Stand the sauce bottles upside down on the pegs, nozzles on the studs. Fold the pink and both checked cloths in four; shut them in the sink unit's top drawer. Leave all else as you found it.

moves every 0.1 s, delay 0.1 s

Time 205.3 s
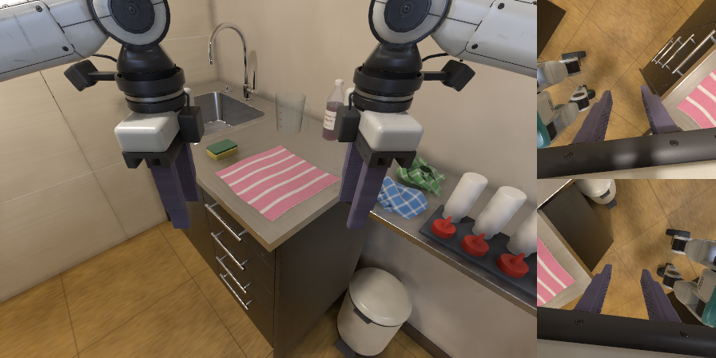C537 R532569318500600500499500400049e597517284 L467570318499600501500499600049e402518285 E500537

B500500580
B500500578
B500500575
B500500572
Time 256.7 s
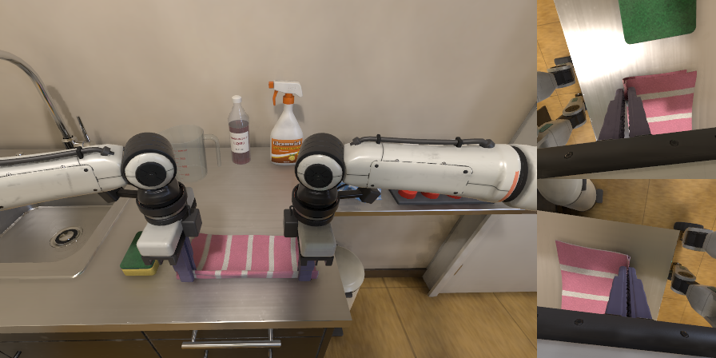C537 R517613315500600500500500400002e588538292 L460613315500600500501500600007e393540282 E500537

R501505495 L500505495
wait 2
R500500500
L500500500
R500500500500500500532 L500500500500500500533
hold
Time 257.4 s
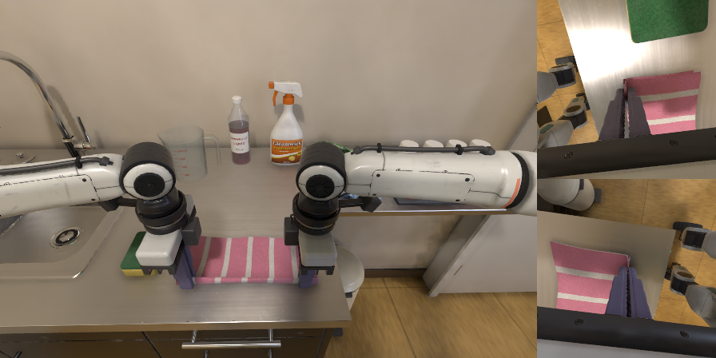C537 R517614314500600500500500400002e589539292 L460614314500600499501501600007e392541282 E500537

hold
hold
hold
hold
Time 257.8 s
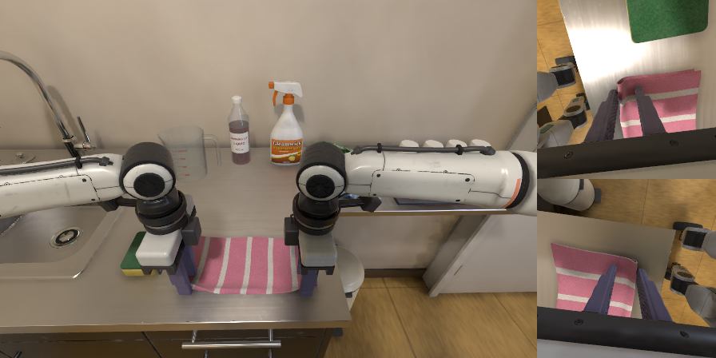C537 R517614314500600500500500400034e589539292 L460614314500600499501501600040e392541282 E500537

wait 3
R500498500 L500498500
R500496500 L500496500
R500492500 L500492500
R500488500 L500489500
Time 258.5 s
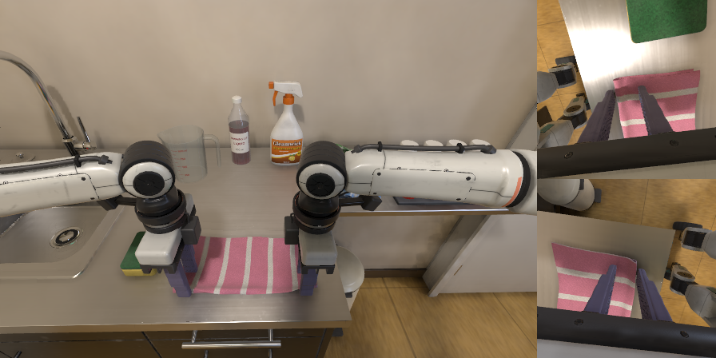C537 R517613314500600500500500400034e589538292 L460613314500600499501501600040e392540282 E500537

R500484500 L500485500
R501481500500499500500 L500481500
R505479502500498499500 L501477501e501485500
R509478505500497498500e503486498 L501473502e503486501
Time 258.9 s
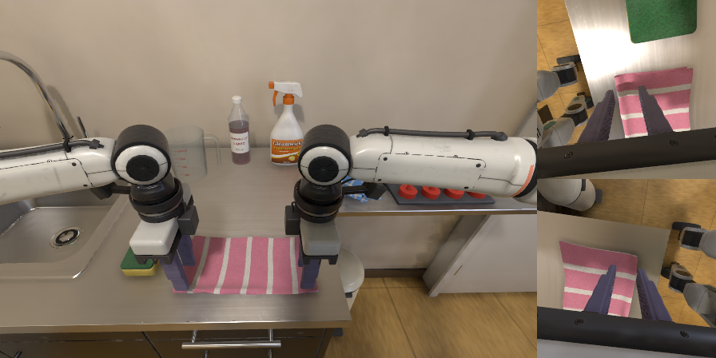C537 R518605314500600500501500400034e589535292 L460605314500600500501500600040e392536282 E500537

R515478509501495497500 L501469505e504487502
R521480512502494496500 L501468507e505484502
R526482514502492495500 L502470508
R531482517502490495500 L502471509501500500500
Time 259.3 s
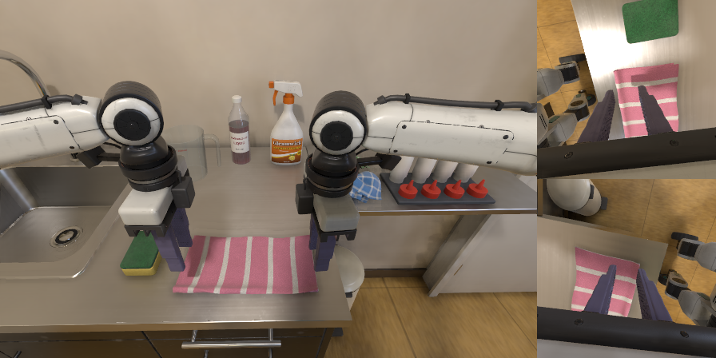C537 R525595318505600503509502400034e593528290 L460591316500600500501500600040e394529283 E500537

R535483519502489494500 L501475508
R537484520502489493500 L501480506
R536484521502488493500 L501486505
R536484521502488493500e510489492 L501492503
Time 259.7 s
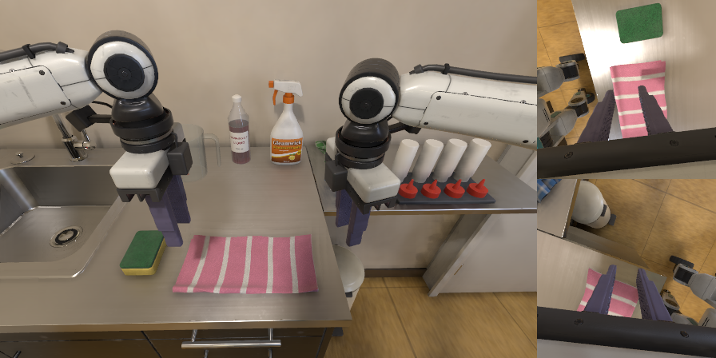C537 R541588327513599507526503404034e598525286 L461581319500600500501500600040e396525284 E500537

R537483521503489493500 L501496501
R536483521503488493500
R536483521503488493500
R536484520502489493500
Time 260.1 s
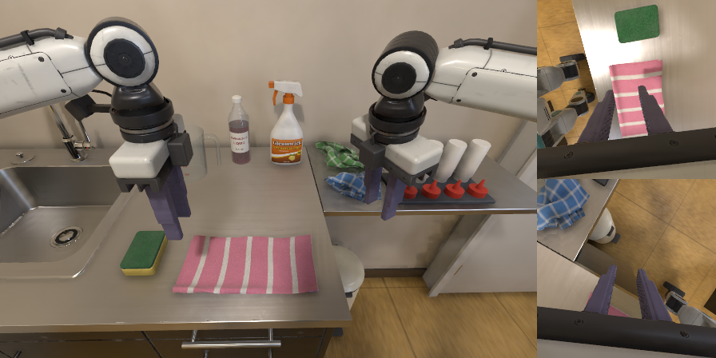C537 R559579337522596515546503411034e604522282 L461579320500600500501500600040e396525284 E500537

R533485519502489493500
R530486517502490494500
R524488514502492495500
R519491511502494496500
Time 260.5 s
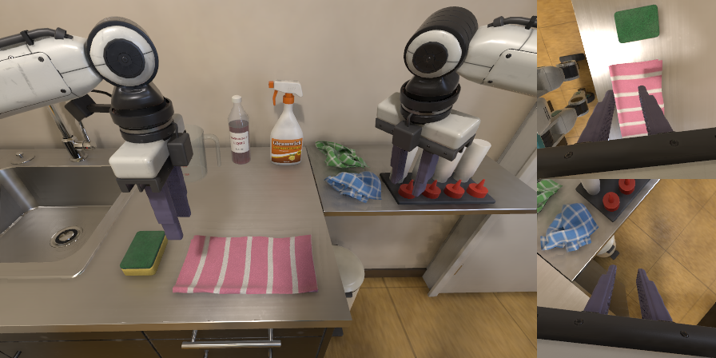C537 R571574344527594520558501418034e607521279 L461579320500600500501500600040e396525284 E500537

R513494508502496497500
R508496505501498499500
R503498503500499499500
Re500496499
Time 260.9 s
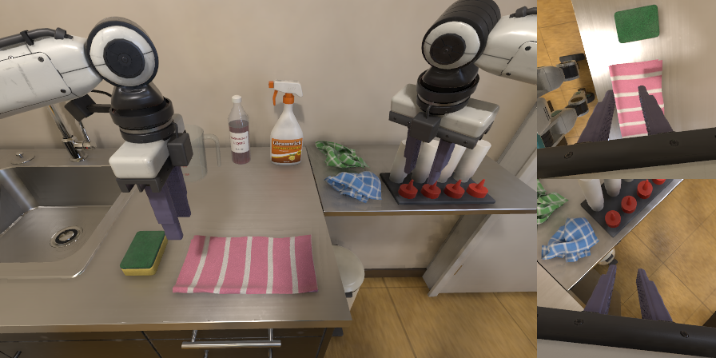C537 R576571347529593523562500421034e608520278 L461579320500600500501500600040e396525284 E500537

R500500500
hold
L500500500
hold
B501500504
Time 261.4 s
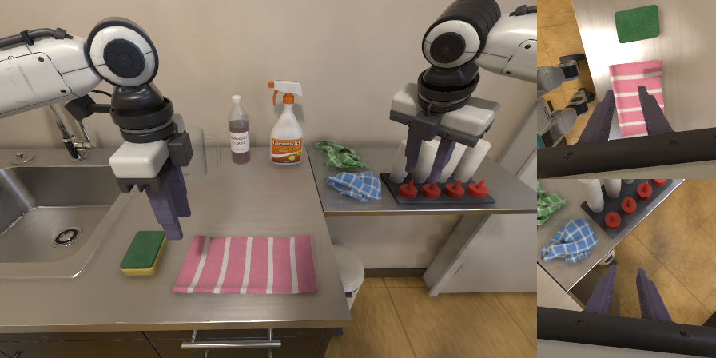C537 R576571347530593523562500422034e608520278 L461579320500600500501500600040e396525284 E500537

B502500514
B504500528
R498500501 L498500500500499500500 B507500542
B509501554
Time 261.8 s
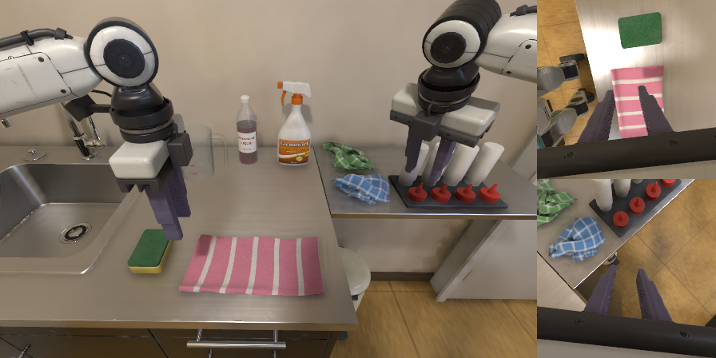C537 R576571347529593523562500422034e608520278 L461579320500600501500499600040e396525284 E500537

B510501563
R499500500 B511501569
R499500500 B511500571
B511500570
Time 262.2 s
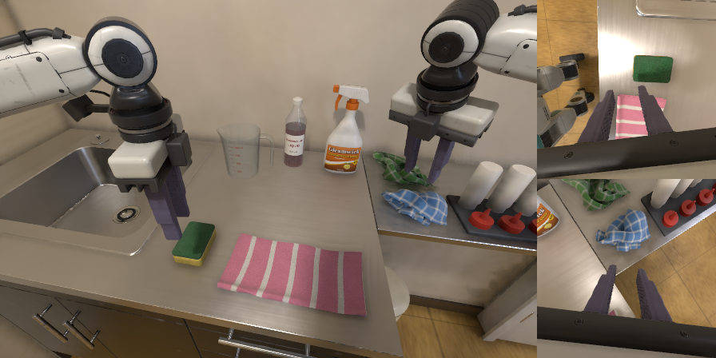C537 R576571347530593523562499422034e605520282 L461579320500600501500499600040e394525281 E500537

B510501565
B509501557
B507500547
R501500499 B505500534
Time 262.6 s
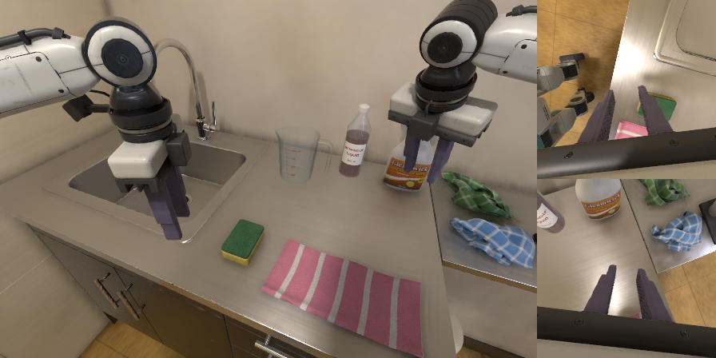C537 R576571347530593523562499422034e606520280 L461579320500600500500500600040e395525282 E500537

B503500519
L501500500
R502500499
hold
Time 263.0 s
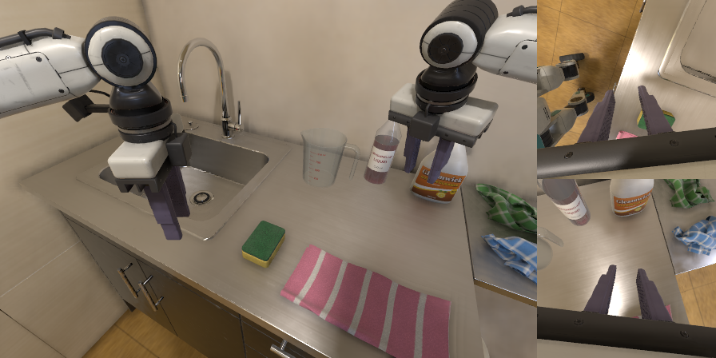C537 R576572347530593523562499422034e608520278 L461579320500600500500500600040e396525284 E500537

hold
hold
R503501500
R508501499500499500500
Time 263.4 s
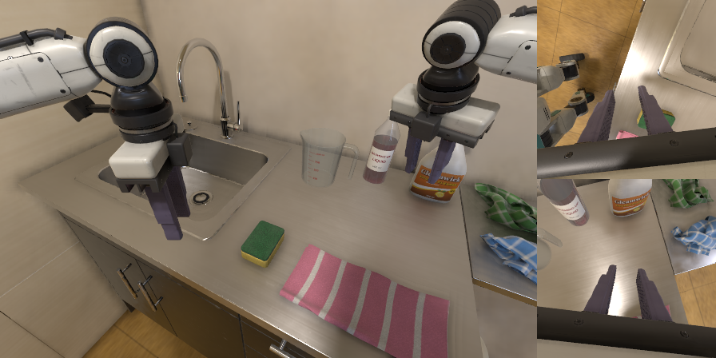C537 R576572347530593523562500422034e608520278 L461580320500600500500500600040e396525284 E500537

R513502498501498499500
R518503497501498499500
R526504496501497499500
R532504496501496499500
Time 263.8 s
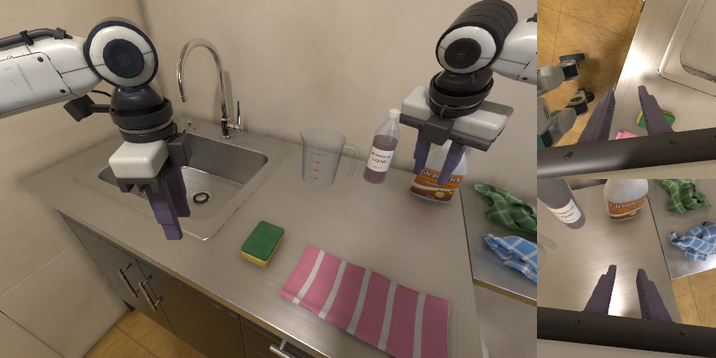C537 R583573346530592525564500423034e614522273 L461579320500600500500500600040e396525284 E500537

R536505495501495499500
R539506494502495498500
R541506494502495498500
R542505494502495499500
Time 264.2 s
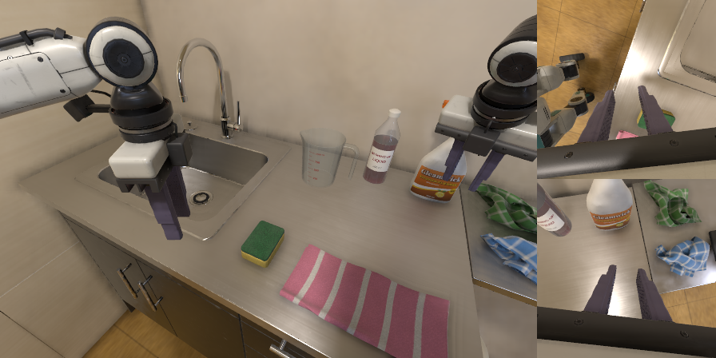C537 R599575343530591530570500428034e624526262 L461579320500600500500500600040e396525284 E500537

R541505495502495499500e518507471
R541505495502495498500e515506473
R541505494502495498500e513508474
R541506494502495498500e512509473
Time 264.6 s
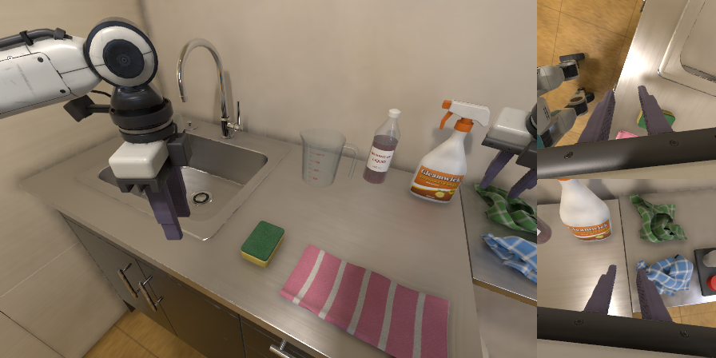C537 R618577341529589534575501434034e631530250 L461580320500600500500500600040e396525284 E500537

R540506495502495498500
R539506497502495498500
R537508500502496498500
R535509503502497499500
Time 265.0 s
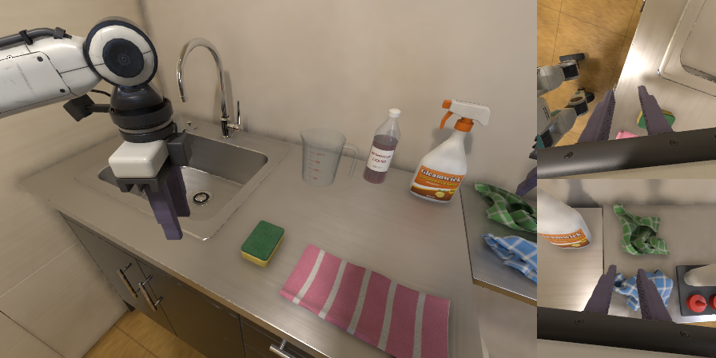C537 R635580339529587539580500440034e634533240 L461579320500600500500500600040e396525284 E500537

R531510508502497499500
R528512511502498498500
R525513516502499498500
R523514519
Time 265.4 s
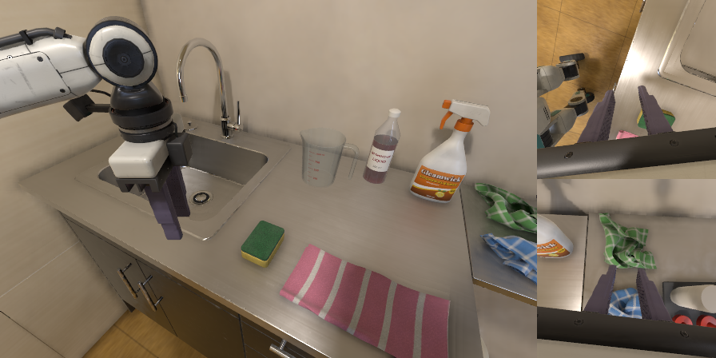C537 R649585343529586542583500444034e634535241 L461579320500600500500500600040e396525284 E500537

R522515521502500499500
R521516521502500498500
R521515521502500498500
R521515521503500498500
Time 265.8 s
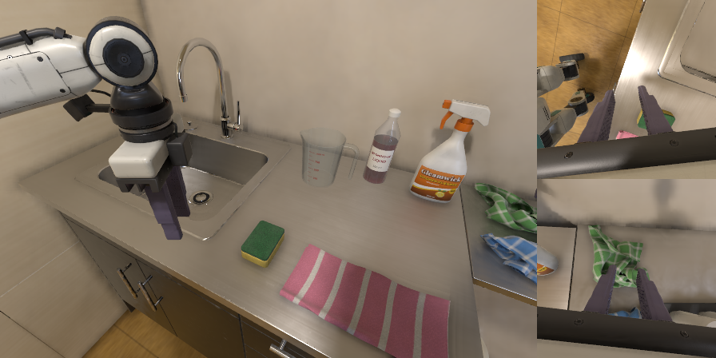C537 R660593353530584544583500444034e632536249 L461579320500600501500499600040e396525284 E500537

R519514520
R517512518502500499500e491502520
R514510515e491501516
R511508511502501499500
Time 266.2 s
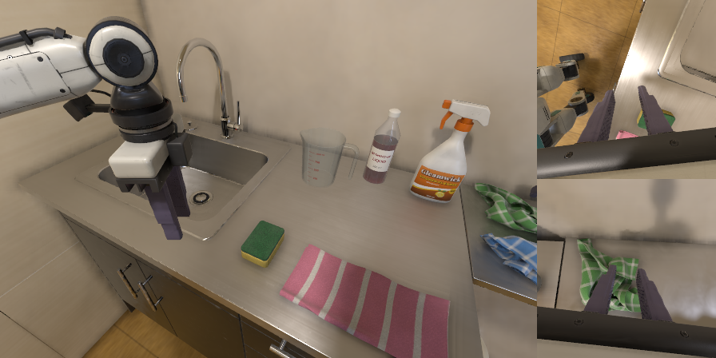C537 R667598360531583546583500444034e628537257 L461579320500600501500499600040e396525284 E500537

R507505508
R504503505
hold
hold
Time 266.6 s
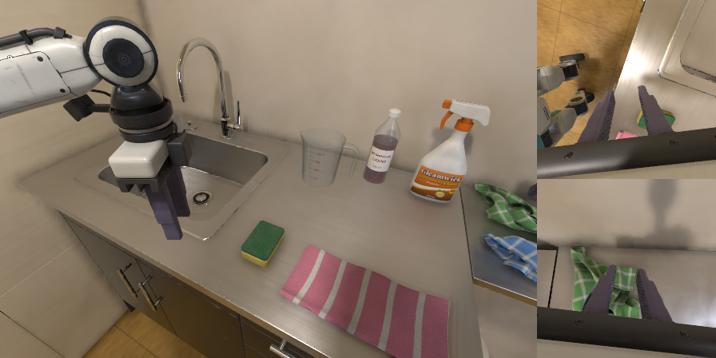C537 R670600363532582547582500443034e626538260 L461579320500600500500500600040e396525284 E500537

hold
hold
R501503501
R501506502
R501510504
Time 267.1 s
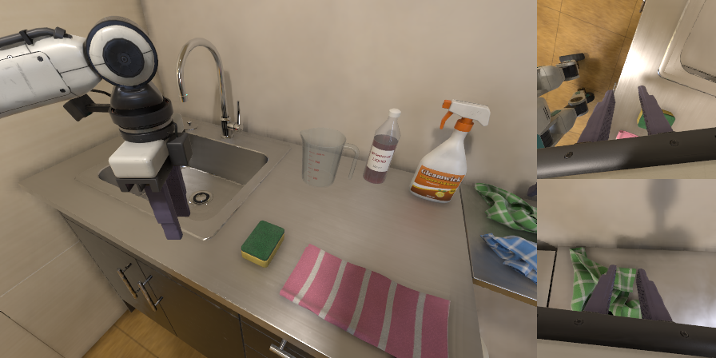C537 R670601364532582547582500443034e626538261 L461579320500600500500500600040e396525284 E500537

R501513505
R501515505
R501516505500499500500
R502516505
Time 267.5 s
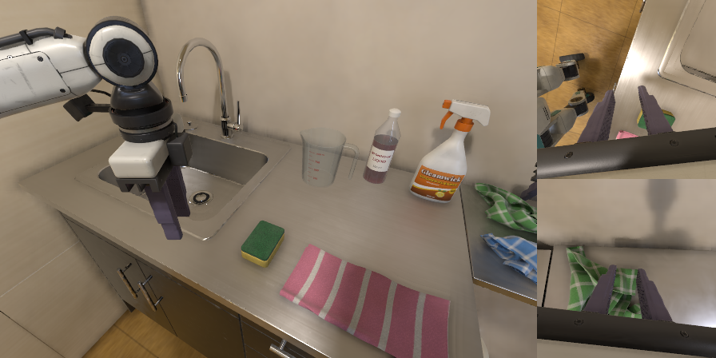C537 R671607366532582547583500444034e624541264 L461579320500600500500500600040e396525284 E500537

R501515506
R501511504500500499500
R501507503
hold
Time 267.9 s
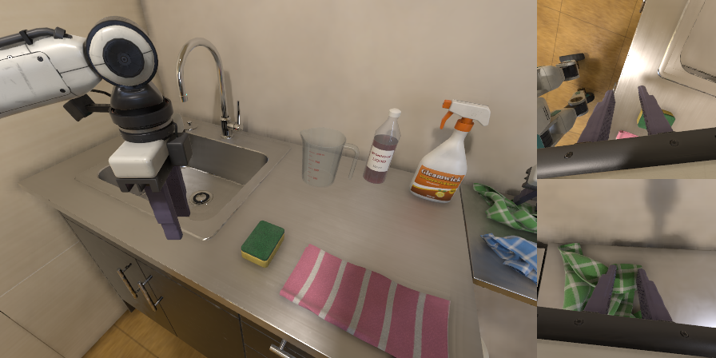C537 R672613368532582548583500444034e621544267 L461579320500600500500500600040e396525284 E500537

hold
R500500500
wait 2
R500502500
R500503500
R500504500
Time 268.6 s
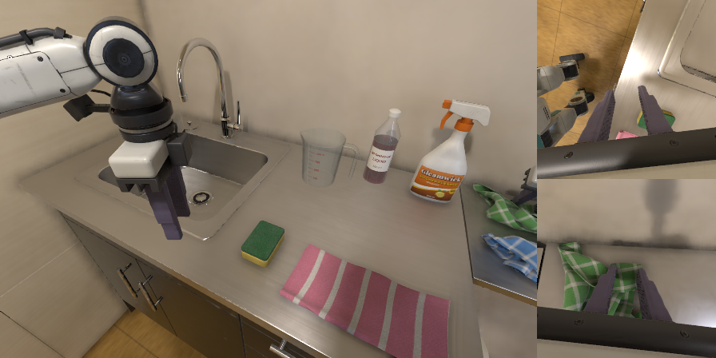C537 R672613368532582548583500444034e621545268 L461579320500600500500500600040e396525284 E500537

R500505500
R500505500
R500506500499500500493
hold
R500505500
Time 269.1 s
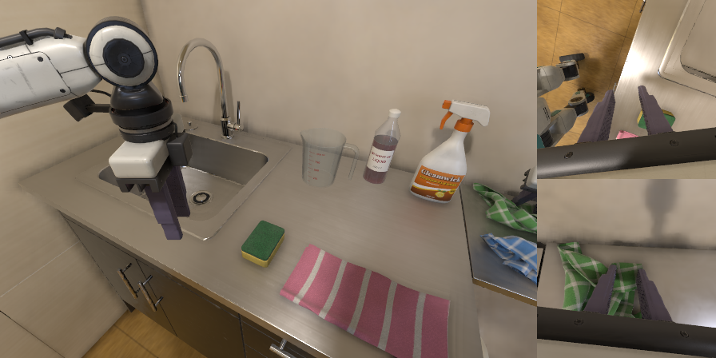C537 R672613368532581548583500444027e621545268 L461579320500600501500499600040e397525284 E500537

R501505499499500500497
R501506499499500500493
hold
R501505499499500500493
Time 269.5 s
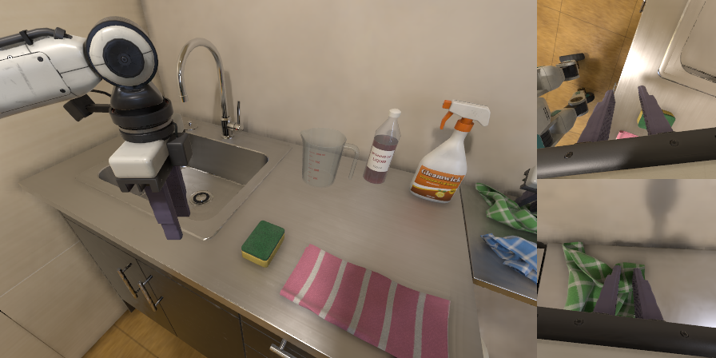C537 R671613368532581548583501444020e621545268 L461579320500600500500500600040e397525284 E500537

hold
R501506499499500500497
hold
R501505498498500500495
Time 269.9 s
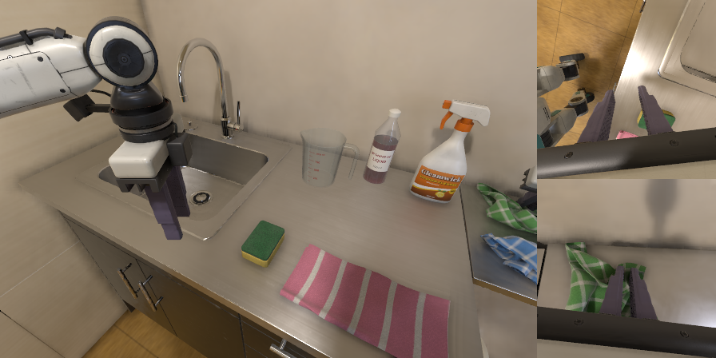C537 R671613369532581549583501444011e621545268 L461579320500600500500500600040e397525284 E500537

R501506498498500500495
R501506499
hold
hold
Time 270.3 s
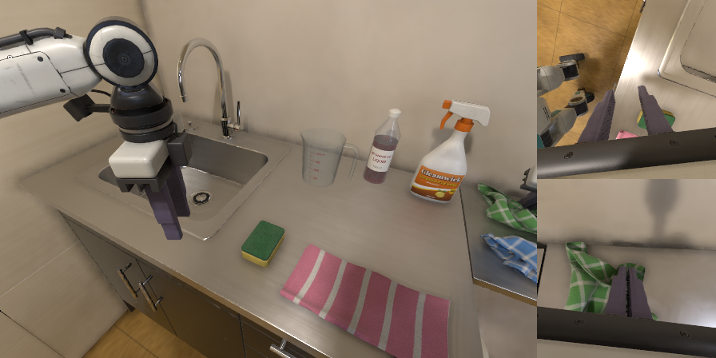C537 R672613368532582548583501444003e621545268 L461579320500600501500499600040e397525284 E500537

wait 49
R501507499499500500497
hold
hold
R501506498499500500504
R500505498499500500504
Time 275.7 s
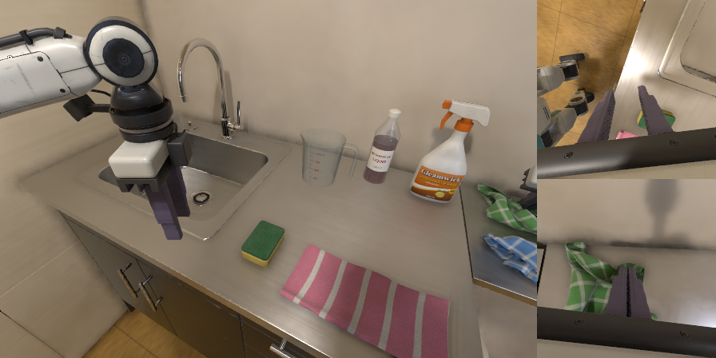C537 R672613368532581548583501444002e621545268 L461579320500600500500500600040e397525284 E500537

R500503498
R500498498
R500493497
R499487498
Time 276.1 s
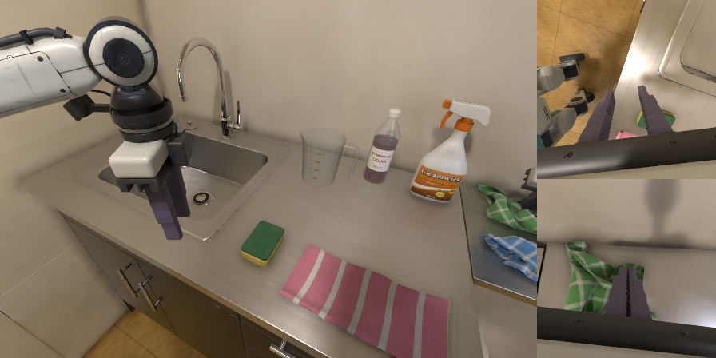C537 R671611367532582547583500444002e622544267 L461579320500600500500500600040e396525284 E500537

R499484498
R498484498
R498484498
R499485498
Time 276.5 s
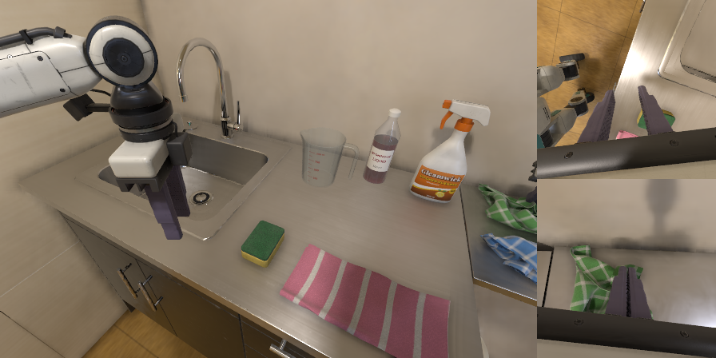C537 R671604367532582548583500444002e624541264 L461579320500600500500500600040e396525284 E500537

R499486498
R499490498
R500494499
hold
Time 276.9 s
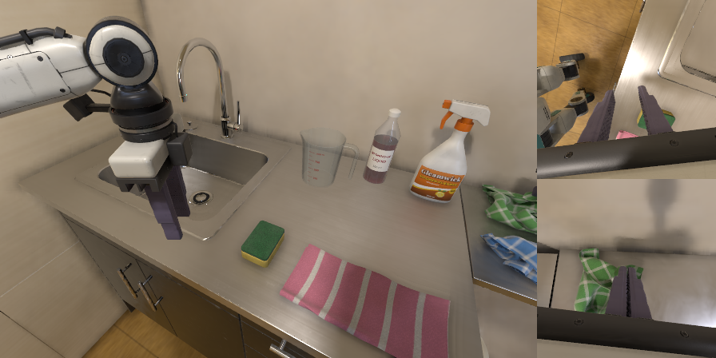C537 R670600366532582547583500444002e625539263 L461579320500600500500500600040e396525284 E500537

R500499500
hold
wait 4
R501501499
hold
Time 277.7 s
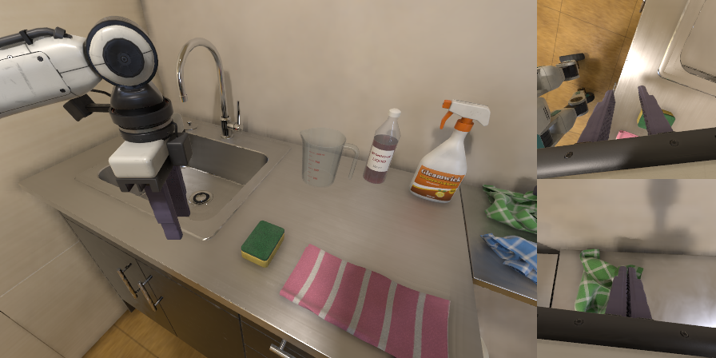C537 R670600366532582547583500444002e625539263 L461579320500600500500500600040e396525284 E500537

hold
hold
R499497500
R499494500501500499500
R498488499
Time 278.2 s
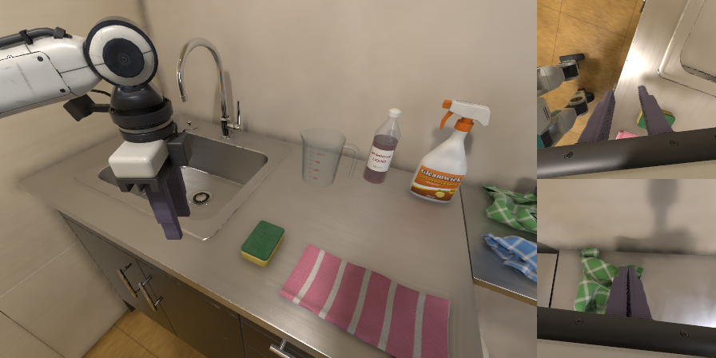C537 R670599366532582548583500444002e625539262 L461579320500600500500500600040e396525284 E500537

R497483498501500499500
R496477497502500499500
R496472496503500498500
R495468495503500498500e507489487
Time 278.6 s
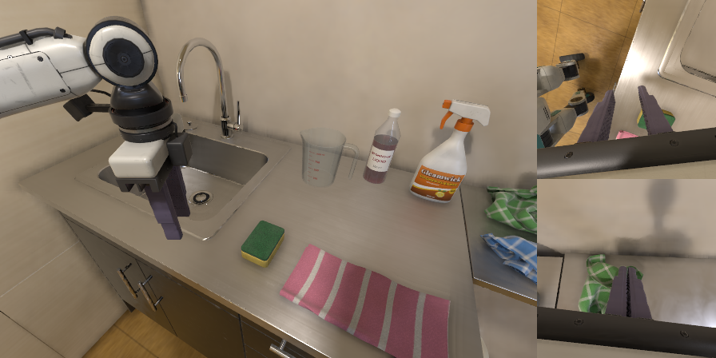C537 R669589364534579550583500444002e628536257 L461579320500600500500500600040e396525284 E500537

R495465496503500498500e505487488
R494465496503500498500
R494465496503500498500
R495465496503500498500
